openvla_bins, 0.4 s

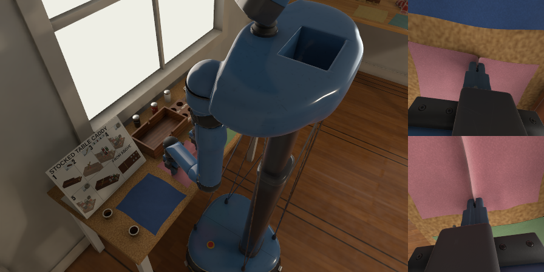R -31 69 1654, -1 67 74, -79 -46 41, 2. L -157 188 1544, -1 67 74, -79 -46 41, 2. Base. Camera 2050, 1 -67 -74

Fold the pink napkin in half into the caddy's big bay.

128 107 105 128 128 128 0 128 107 106 128 128 128 0 128 128 128
